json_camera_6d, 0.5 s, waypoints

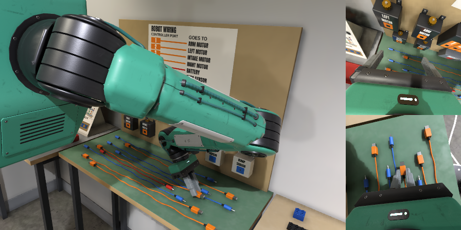R 80 268 882, 41 91 -3, -61 25 -75, 15. L -254 -54 1153, 25 60 76, 86 22 -46, 110. Base. Camera 1385, 5 -94 -35
{"right": {"position": [0.080, 0.268, 0.882], "rotation": [0.678, -0.330, -0.657, -0.609, 0.249, -0.753], "gripper": 0.015}, "left": {"position": [-0.254, -0.054, 1.153], "rotation": [0.444, -0.767, 0.463, 0.861, 0.222, -0.457], "gripper": 0.110}, "base": [0.000, 0.000, 0.000]}

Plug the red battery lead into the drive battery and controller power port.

{"right": {"position": [0.094, 0.289, 0.878], "rotation": [0.674, -0.335, -0.659, -0.608, 0.256, -0.752], "gripper": 0.026}, "left": {"position": [-0.254, -0.054, 1.153], "rotation": [0.445, -0.766, 0.464, 0.861, 0.223, -0.457], "gripper": 0.110}, "base": [0.000, 0.000, 0.000]}
